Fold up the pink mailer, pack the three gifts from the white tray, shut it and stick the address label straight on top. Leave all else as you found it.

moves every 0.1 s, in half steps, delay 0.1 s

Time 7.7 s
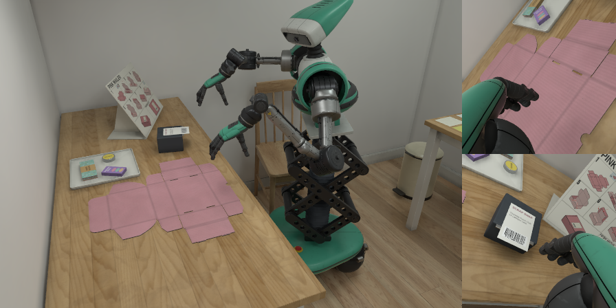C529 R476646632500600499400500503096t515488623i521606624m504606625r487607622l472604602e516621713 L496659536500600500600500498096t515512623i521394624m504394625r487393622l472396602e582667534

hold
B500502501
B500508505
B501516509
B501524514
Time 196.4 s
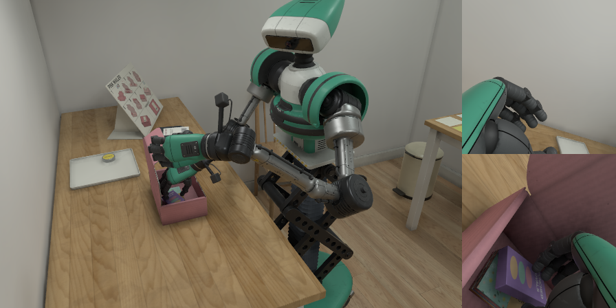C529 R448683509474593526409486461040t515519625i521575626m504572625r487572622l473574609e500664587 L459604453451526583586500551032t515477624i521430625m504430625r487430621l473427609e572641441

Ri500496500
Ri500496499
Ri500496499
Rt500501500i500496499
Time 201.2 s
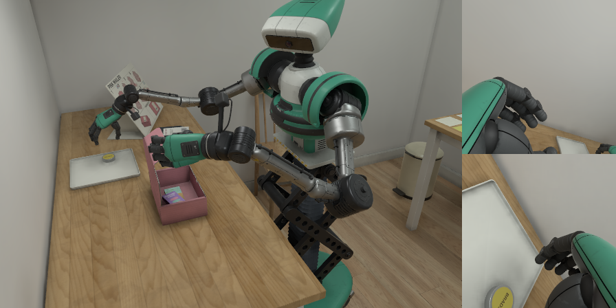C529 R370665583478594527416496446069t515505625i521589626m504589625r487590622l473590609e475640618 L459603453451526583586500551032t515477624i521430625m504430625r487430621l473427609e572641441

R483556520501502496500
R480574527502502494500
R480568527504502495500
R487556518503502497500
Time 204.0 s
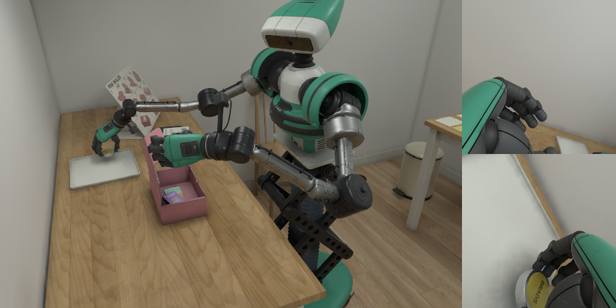C529 R367681589482594529415500448046t516516625i521576626m504577626r487571622l473572609e475640615 L459603453451526583586500551032t515477624i521430625m504430625r487430621l473427609e572641441

hold
hold
R498500499
hold
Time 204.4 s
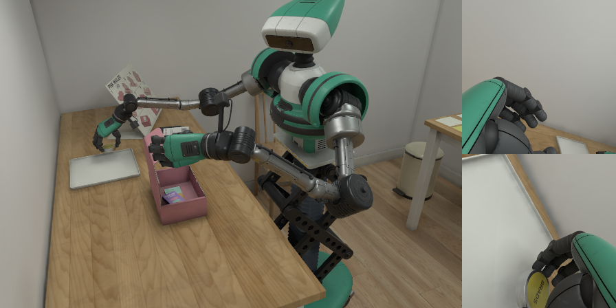C529 R368677589482594529415500448046t516516624i521576625m504577626r487570622l473572609e475640617 L459603453451526583586500551032t515477624i521430625m504430625r487430621l473427609e572641441

hold
hold
R502498501
hold
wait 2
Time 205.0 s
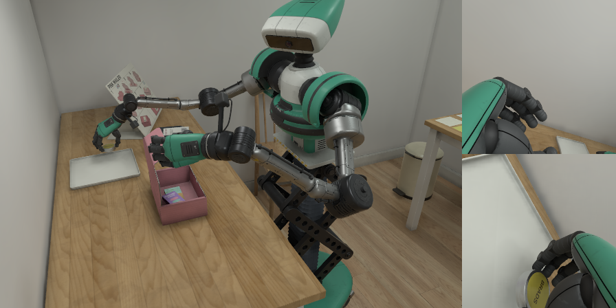C529 R368677589482594529415500448046t516516624i521576625m504577626r487570622l473572609e475640617 L459603453451526583586500551032t515477624i521430625m504430625r487430621l473427609e572641441

R542480491500504500500
R584462484500506500500
R609456482500508500500e542546562
R611460483501508498500t502520496e539534553
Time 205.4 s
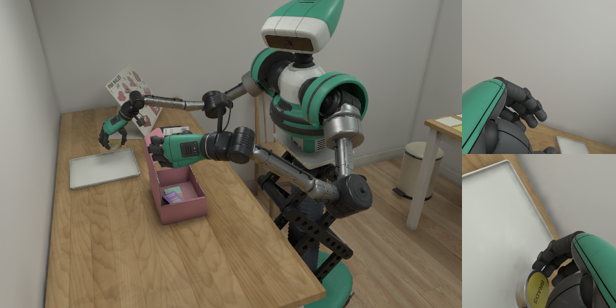C529 R378672587482594530413499450046t515516624i521576625m504577626r487570622l473572609e479645622 L459603453451526583586500551032t515477624i521430625m504430625r487430621l473427609e572641441

R610470480501510498500
R610480480500510497500
R613486480500510497500
R615488481500510497500
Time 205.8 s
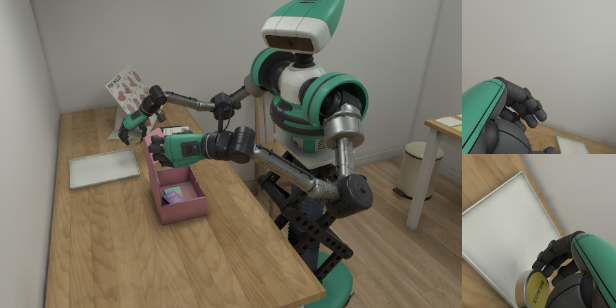C529 R400667584484594531410499456046t517516624i521576625m504577626r487570622l473572609e487652631 L459603453451526583586500551032t515477624i521430625m504430625r487430621l473427609e572641441

R615490481501510498500
R613490480501510498500
R611492473500510497500
R606492461500510497500
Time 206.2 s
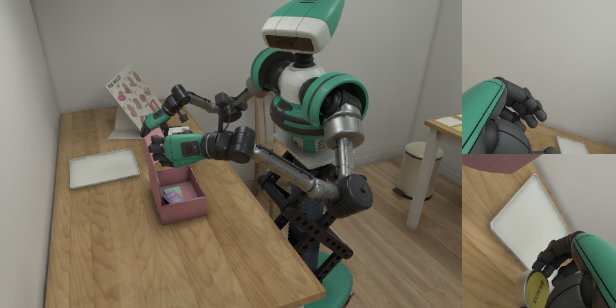C529 R423664580486594532408499462046t517516624i521576625m504577626r487570622l473572609e494657636 L459603453451526583586500551032t515477624i521430625m504430625r487430621l473427609e572641441

R585496436
R563498412501504498500
R545500397
R539500392
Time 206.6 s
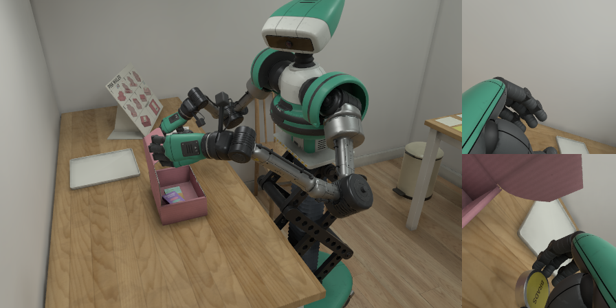C529 R439664566488594532406500465046t517516624i521576625m504577626r487570622l473572609e495661629 L459603453451526583586500551032t515477624i521430625m504430625r487430621l473427609e572641441

R534500391t499520496
R534502391
R534504391
R528508393e494488414
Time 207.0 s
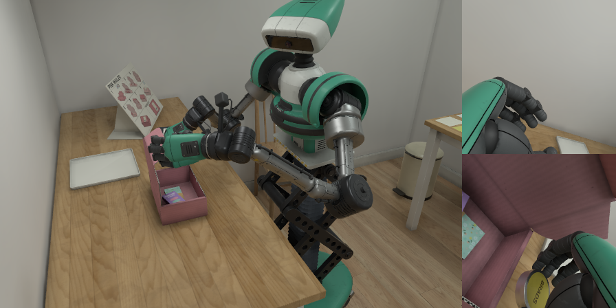C529 R446665544489594533406500466046t516515624i521576625m504577626r487570622l473572609e492662610 L459603453451526583586500551032t515477624i521430625m504430625r487430621l473427609e572641441

R499526408
R470548427
R464578456
R471592481
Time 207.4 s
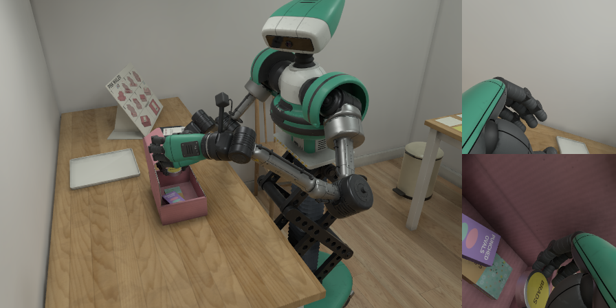C529 R445671526489594533406501466046t516515624i521576625m504577626r487570622l473572609e491660595 L459603453451526583586500551032t515477624i521430625m504430625r487430621l473427609e572641441

R487576497
R496544502
R500526503
R499520502
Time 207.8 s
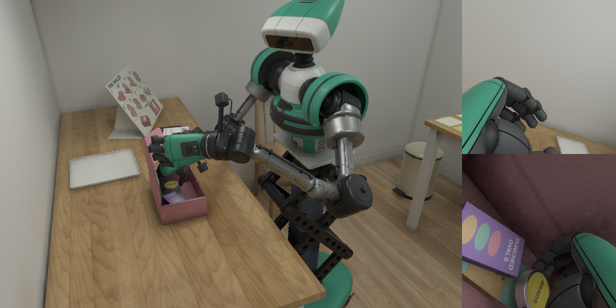C529 R442684524489594533406501466046t516515624i521576625m504577626r487570622l473572609e494662596 L459603453451526583586500551032t515477624i521430625m504430625r487430621l473427609e572641441

R499514502
hold
Rt502521496i499492499m501490497
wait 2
Rt501511499i500496500m500495499
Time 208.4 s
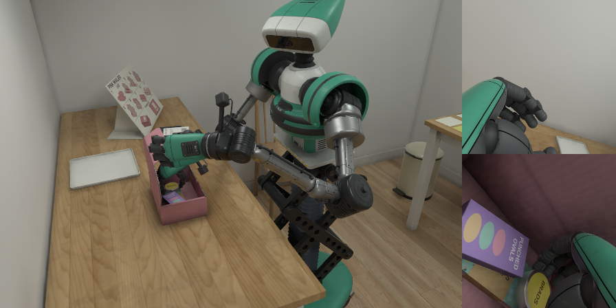C529 R442686524488594532406500465046t515515624i521576625m504577625r487570622l473572609e495663597 L459603453451526583586500551032t515477624i521430625m504430625r487430621l473427609e572641441

Rt499500500i501500500m500500501
Rt500499500i500501500m500501500r500501500l500501500
Rt500498500i500501500m500501500r500502500l500502500
Rt500498500i500502500m500501500r500503500l500503500
Rt500498500i500503500m500502500r500504500l500504500
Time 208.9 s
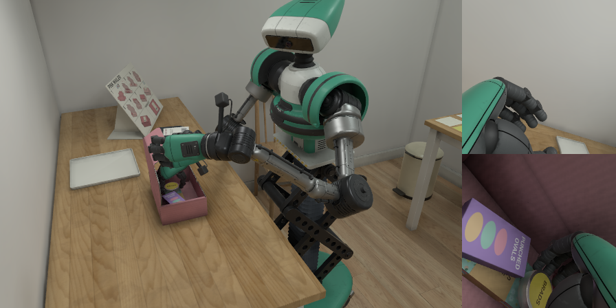C529 R442686524488594532406500465051t515512624i521577625m504579626r487572622l473574609e495663597 L459603453451526583586500551032t515477624i521430625m504430625r487430621l473427609e572641441

Rt500493500i500509500m500508500r500513500l500513500
Rt500494500i500510500r500514500l500511500
Rt500497500i500507500r500510500
Ri500501500
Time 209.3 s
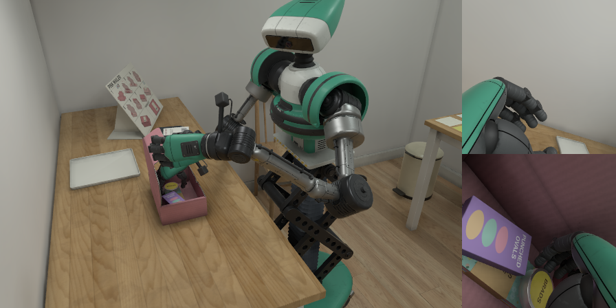C529 R442687525489594532406500465065t515507624i521587625m504586626r487585622l473586609e495663597 L459603453451526583586500551032t515477624i521430625m504430625r487430621l473427609e572641441

R500490500m500502499l500501500
R497476500
R497466500l500501500
R497462500l500501500
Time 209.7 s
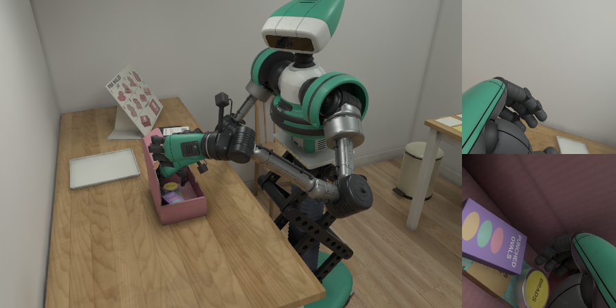C529 R442684525489594532406500466065t515507624i521587625m504587625r487587622l473587609e494663597 L459603453451526583586500551032t515477624i521430625m504430625r487430621l473427609e572641441

R507448501l500502500
R520422507e481482492
R532412521496500499500m500500501
R534422544485502496500m500499501
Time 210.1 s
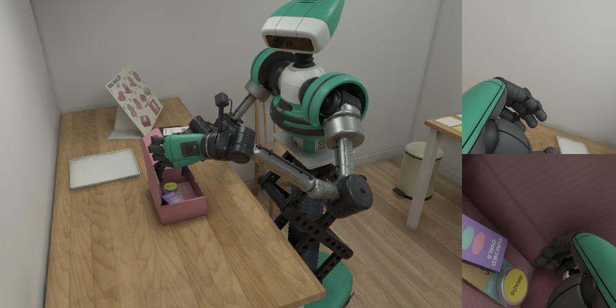C529 R444672526488594532406500465065t515507624i521587625m504588625r487587622l473590609e492661595 L459603453451526583586500551032t515477624i521430625m504430625r487430621l473427609e572641441

R525444563475502492500e494506560
R506462570466504490500m500499500e501510579
R489474572462504489500e514516580
R481482570461504488500
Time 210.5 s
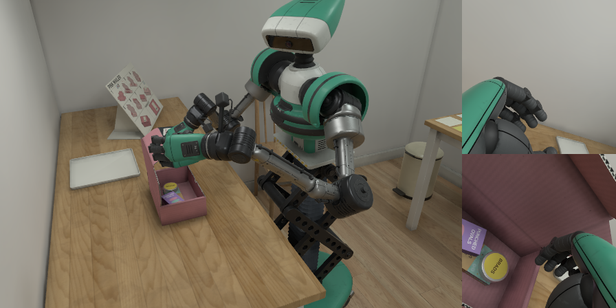C529 R448661537493599513406498467065t515507624i521587625m504587626r487587622l473589609e491661605 L459603453451526583586500551032t515477624i521430625m504430625r487430621l473427609e572641441

R481484570462502489500
R480482567462502489500
R480482567462504489500
R480484567461504488500
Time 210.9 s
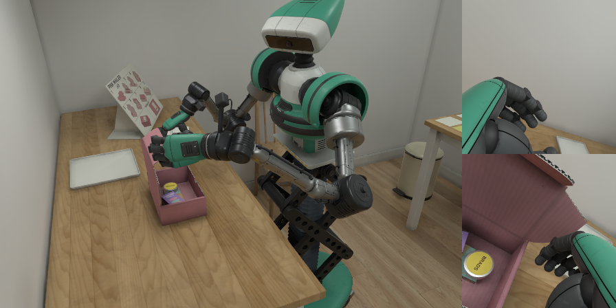C529 R444658550501599486405496469065t515507624i521587625m504587626r487587622l473589609e498666619 L459603453451526583586500551032t515477624i521430625m504430625r487430621l473427609e572641441

R479484566462504489500t500501500i500499500m500499500r500499500l500499500
R477484559462504489500
R473484548462504489500t500502500r500498500l500498500
R469484537461504488500t500509500i500496500m500498500r500498500
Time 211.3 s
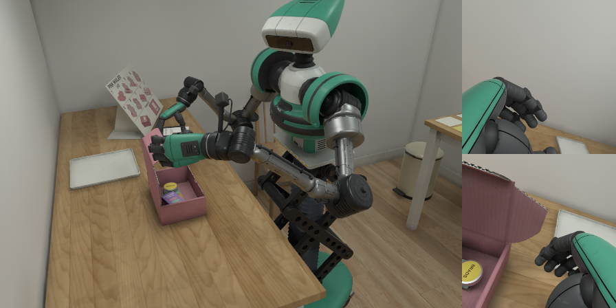C529 R440654561507591460404496473064t515508624i521586625m504586626r487586622l473588609e507670626 L459603453451526583586500551032t515477624i521430625m504430625r487430621l473427609e572641441

R464482527462502489500t500504500m500496500r500496500l500496500
R462482520462504489500t500505500m500497500
R462482515462504489500t500501500i500498500l500499500
R460482511461504491500i500499500r500496500l500497500
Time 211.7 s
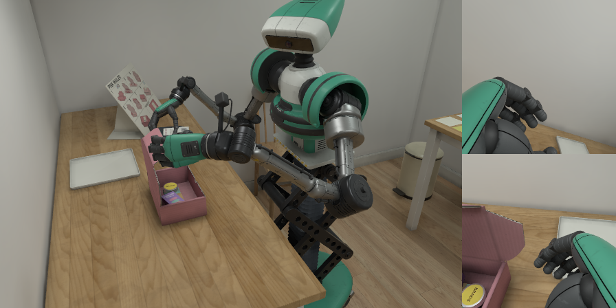C529 R433650566513576437403497476054t515514624i521582625m504583626r487583622l473584609e510672624 L459603453451526583586500551032t515477624i521430625m504430625r487430621l473427609e572641441

R458482509461504491500t500506500i500496500m500497500r500494500l500494500
R458482509462504489500t500501500i500498500r500498500l500499500
R460482508462504489500t500504500i500495500m500495500r500495500l499496500
R461484506462504489500t500503500i500495500m500494500l500496500e490496487
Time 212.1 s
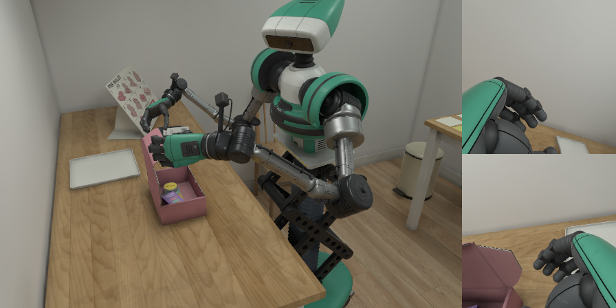C529 R425646567516555418402498479048t515517625i521579625m504580626r487578622l473581609e508672619 L459603453451526583586500551032t515477624i521430625m504430625r487430621l473427609e572641441

R460482508461504491500t500504500i500495500m500494500r500495500l500496500e490494497
R460482508459504489500t500504500i500495500m500494500r500496500l500496500e490494497
R468486507468504491500t500501500i500499500m500499500r500497500l500496500e491496498
Rt500507499i500496499m500498499
